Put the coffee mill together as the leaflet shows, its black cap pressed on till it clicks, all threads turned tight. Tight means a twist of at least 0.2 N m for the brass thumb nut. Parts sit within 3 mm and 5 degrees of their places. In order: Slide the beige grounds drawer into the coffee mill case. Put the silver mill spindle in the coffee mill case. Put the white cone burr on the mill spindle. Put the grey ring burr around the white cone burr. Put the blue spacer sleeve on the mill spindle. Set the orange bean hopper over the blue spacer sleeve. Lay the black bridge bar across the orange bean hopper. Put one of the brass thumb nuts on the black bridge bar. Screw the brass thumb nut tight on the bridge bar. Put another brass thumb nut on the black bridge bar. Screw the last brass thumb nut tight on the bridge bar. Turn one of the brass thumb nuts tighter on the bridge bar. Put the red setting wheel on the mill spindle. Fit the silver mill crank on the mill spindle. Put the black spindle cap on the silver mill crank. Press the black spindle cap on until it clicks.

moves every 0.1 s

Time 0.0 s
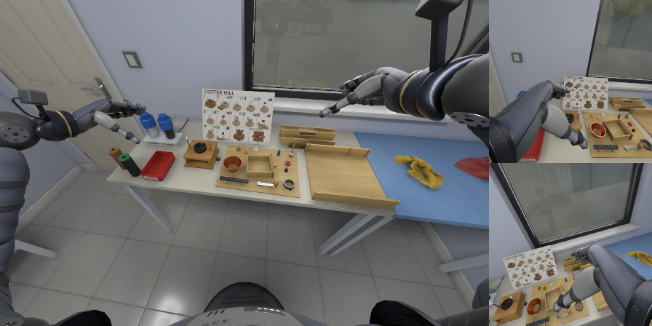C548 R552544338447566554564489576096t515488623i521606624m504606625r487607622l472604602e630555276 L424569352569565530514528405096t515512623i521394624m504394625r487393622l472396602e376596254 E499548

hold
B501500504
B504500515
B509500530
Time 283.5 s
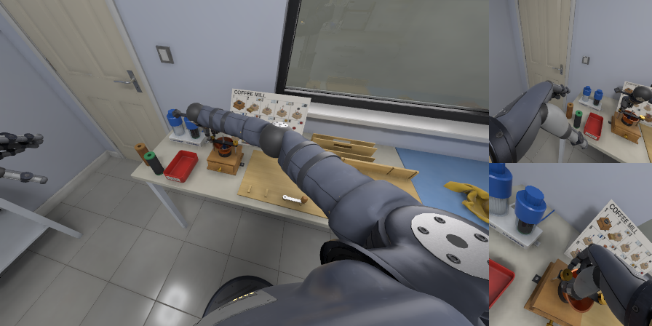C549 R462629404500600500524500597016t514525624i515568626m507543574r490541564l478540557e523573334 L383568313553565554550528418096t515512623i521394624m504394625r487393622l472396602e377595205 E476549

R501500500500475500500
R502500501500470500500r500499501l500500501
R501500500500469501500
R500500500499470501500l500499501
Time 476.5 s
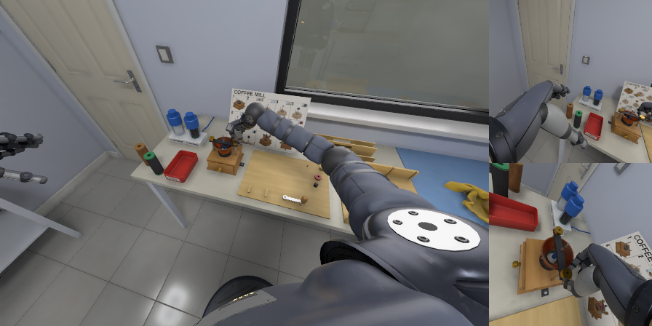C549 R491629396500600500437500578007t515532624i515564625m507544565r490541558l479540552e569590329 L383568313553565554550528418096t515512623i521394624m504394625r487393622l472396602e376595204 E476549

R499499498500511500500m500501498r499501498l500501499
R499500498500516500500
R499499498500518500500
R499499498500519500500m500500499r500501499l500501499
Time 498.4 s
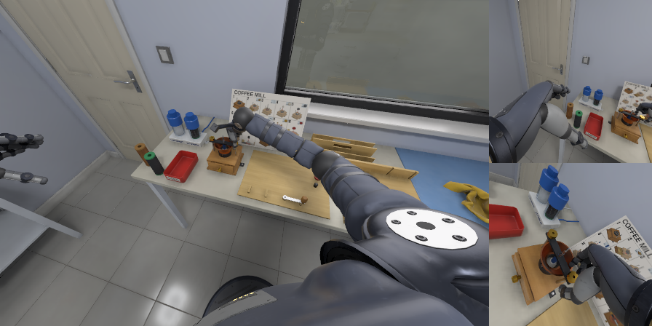C549 R487629394500600500463500593029t516517623i513578628m506543574r490540566l479539559e563594329 L383569313553565554550528418096t515512623i521394624m504394625r487393622l472396602e377595204 E476549

hold
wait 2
Rt499501501
R503500501500504500500
R508500503500508500500
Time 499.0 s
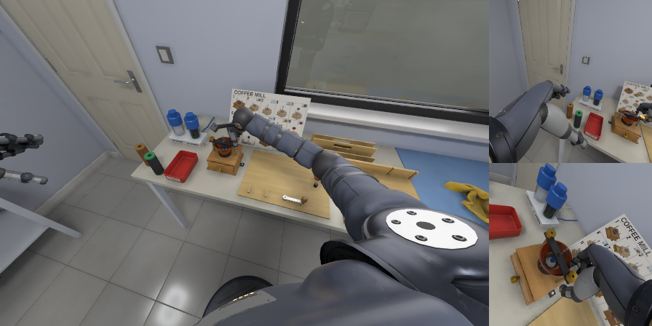C549 R488629394500600500467500594028t515518624i513578628m506543574r490540566l478539560e563594328 L383569313553565554550528418096t515512623i521394624m504394625r487393622l472396602e377595204 E476549

R508500503500503500500
R506500503500493500500
R505500503500487500500
R505500502500486500500
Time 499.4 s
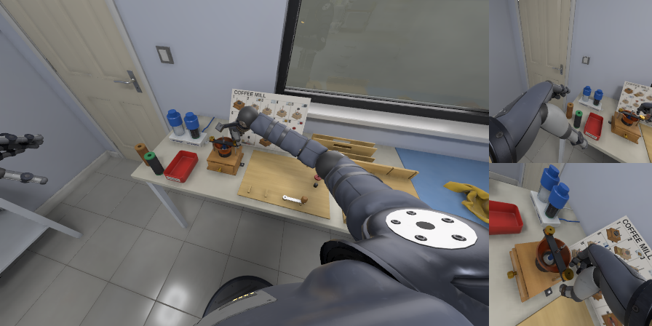C549 R490629395500600500457500590027t515518624i513578628m506543574r490540566l478539560e566594328 L383569313553565554550528418096t515512623i521394624m504394625r487393622l472396602e377595204 E476549

R503500501500490500500
R502500501500495500500
hold
hold
hold
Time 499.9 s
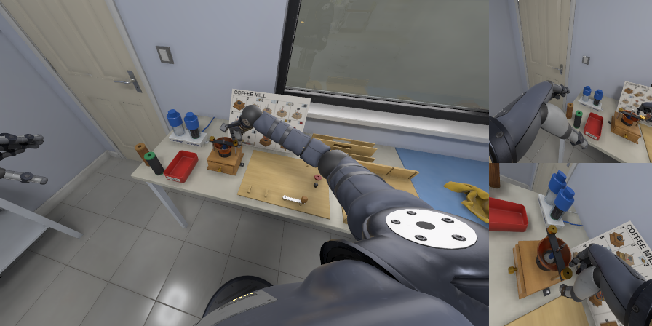C549 R491629396500600500450500587027t515518624i513578628m506543574r490540566l478539560e568593328 L383569313553565554550528418096t515512623i521394624m504394625r487393622l472396602e377595204 E476549

R500500499i499502500
Rt500495501i499506500m499500507
Rt500485502i500514499m499508528
Rt500476500i503521497m498535546
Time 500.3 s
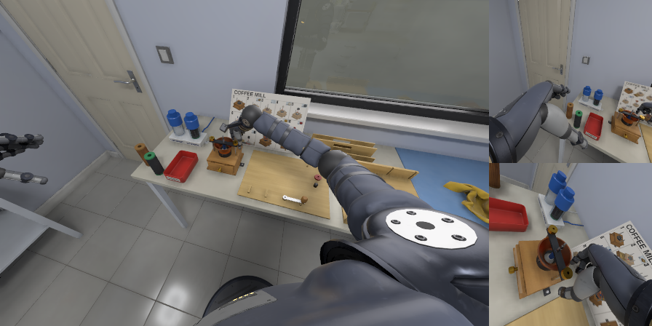C549 R491629396500600500450500587043t515509626i513589628m505545592r490540566l478539560e568593328 L383569313553565554550528418096t515512623i521394624m504394625r487393622l472396602e377595204 E476549

Rt500475498i507521496m500559543
Ri505515496m501554523
Ri503507498m501529506
Rt500497499i503502499m501513499
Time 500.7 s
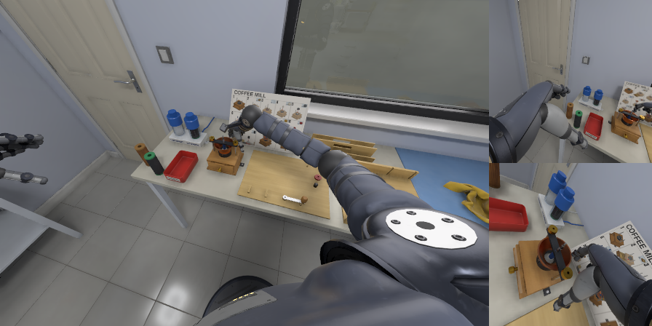C549 R491629396500600500450500587096t515489623i519607624m506601626r490540566l478539560e568593328 L383569313553565554550528418096t515512623i521394624m504394625r487393622l472396602e377595204 E476549

hold
Rt500504501i503496502m500499500
Rt500514502i501488503m500488500
Rt500516501i501484502
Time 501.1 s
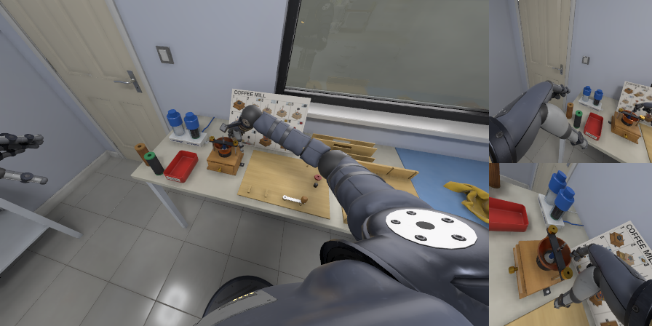C549 R491629396500600500450500587087t515496625i522599626m506597625r490540566l478539560e568593328 L383569313553565554550528418096t515512623i521394624m504394625r487393622l472396602e377595204 E476549

Rt500513500i501488501m500488500
Rt500509499i501493499m500488500
Rt500513500i501493500m500488500
Rt500515500i501492499m500488500
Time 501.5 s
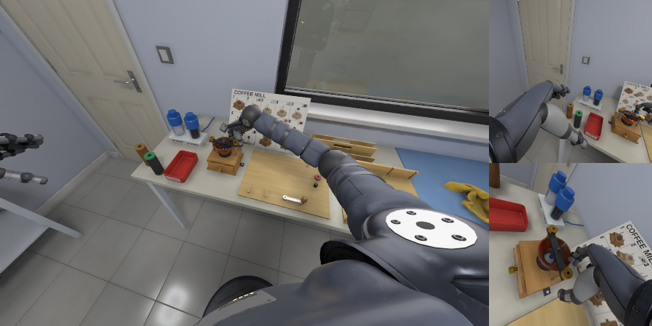C549 R491629396500600500450500587058t515512624i523586626m506583625r490540566l478539560e568593328 L383569313553565554550528418096t515512623i521394624m504394625r487393622l472396602e377595204 E476549

Ri501490500m500489500
Rt500503500i500490500m500495500
Rt500502500i500495500m501496500
Ri500495500
Rt500504499i500498499m500497499l501500499
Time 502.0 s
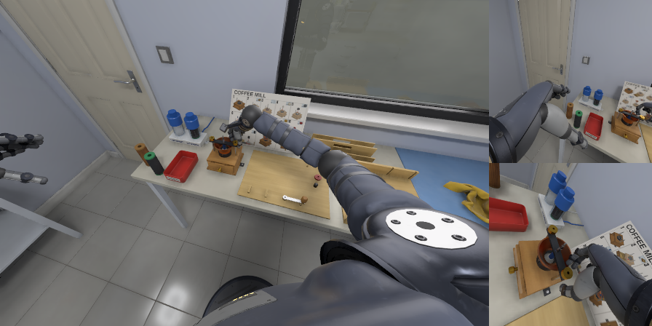C549 R491629396500600500450500587040t515520624i524575626m507574625r490540566l478539560e568593328 L383569313553565554550528418096t515512623i521394624m504394625r487393622l472396602e377595204 E476549

Rt500499500i500498500m500499500l501500500
Rt499500500i500499500
Rt500500501i500499500m500499500
Rt500504500i500495500m500495500
Rt500505500i500495500
Rt500506500i500495500m500495500
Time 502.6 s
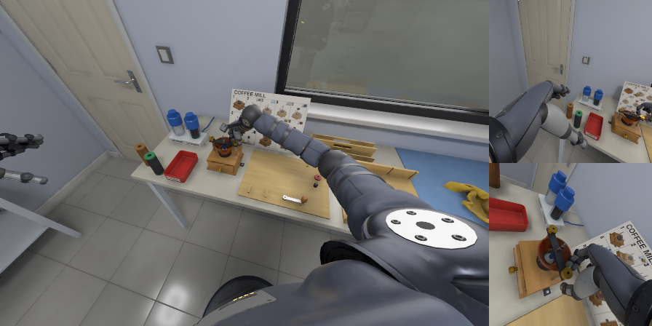C549 R491629396500600500450500587032t515523624i524570625m506570625r490540566l479539560e568593328 L383569313553565554550528418096t515512623i521394624m504394625r487393622l472396602e377595204 E476549

Ri500495500m500495500
Rt500504500i500495500m500495500
Rt500505500i500495500m500495500
Rt500505500i500500499m500495500
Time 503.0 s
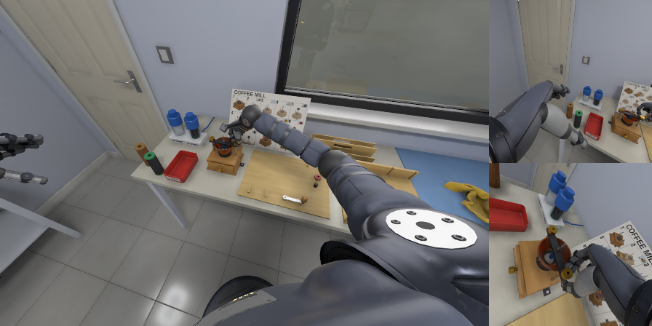C549 R491629396500600500450500587022t515528625i524566626m506565625r490540566l479539560e568593328 L383569313553565554550528418096t515512623i521394624m504394625r487393622l472396602e377595204 E476549

Rt500505500i500501500m500500499
Rt501508497i499494498m500496498l500500499
Rt502520493i498486497m499490496r500500497l500500498
Rt502524490i498483495m499486494l501500497
Rm499488495r500500497
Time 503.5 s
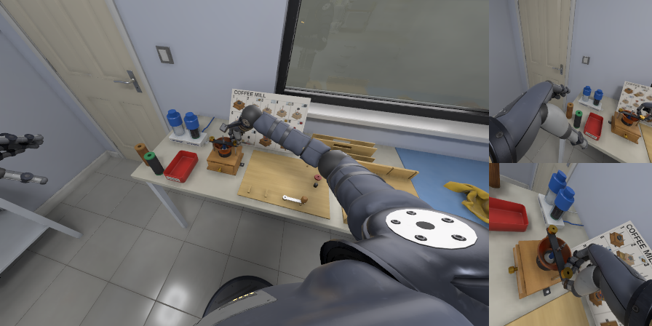C549 R491629396500600500450500587016t515532624i524565625m506561624r490540564l479539558e568593328 L383569313553565554550528418096t515512623i521394624m504394625r487393622l472396602e377595204 E476549

Rt503523491r500500497l501501497
Rt505523491i497484495r500500497
Rt505522492m500493497l500500498
Rt506522491r500500497l500500498
